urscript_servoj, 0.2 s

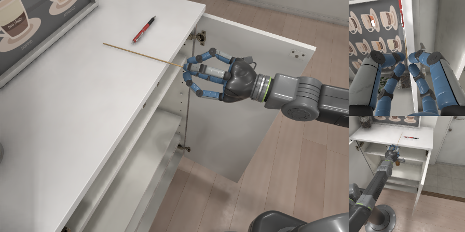R joints -34 -64 -69 142 108 7 65, 416 -229 1128, 100 0 -3, -2 78 -62, 16, tips 0 -17 145, 15 0 145, 0 15 145, -15 0 145. Camera 286 186 1521, 22 -56 -80, -92 -39 1
servoj([-0.5943, -1.1121, -1.1991, 2.4767, 1.8871, 0.1206, 1.1418])
rq_move(228)
set_thumb([0.000, -0.017, 0.145])
set_index([0.015, 0.000, 0.145])
set_middle([0.000, 0.015, 0.145])
set_ring([-0.015, 0.000, 0.145])

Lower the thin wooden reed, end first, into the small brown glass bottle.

servoj([-0.6262, -0.9448, -1.2564, 2.4500, 1.9926, 0.2998, 1.0952])
rq_move(233)
set_thumb([0.000, -0.016, 0.145])
set_index([0.014, 0.000, 0.145])
set_middle([0.000, 0.014, 0.145])
set_ring([-0.014, 0.000, 0.145])
